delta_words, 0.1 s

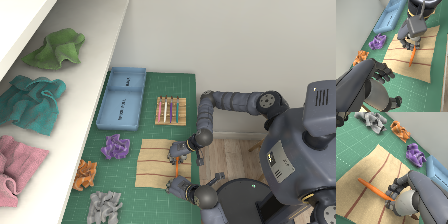R 47 1025 524, 0 100 0, -100 0 4, 6, tips 15 37 125, 23 58 125, 6 57 125, -10 43 56, -22 41 51. L 58 936 346, 0 100 0, 68 0 -74, 45, tips 15 -17 124, 21 -77 126, 4 -77 125, -12 -78 122, -28 -80 109. Base. Camera 1840, 0 78 63, 100 0 0

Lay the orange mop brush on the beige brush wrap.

R down 2 away 1 close 6t501512496i499495499m500494497r500499500l501499501 L right 0 open 1t500500500i500499500m500500500r500500500
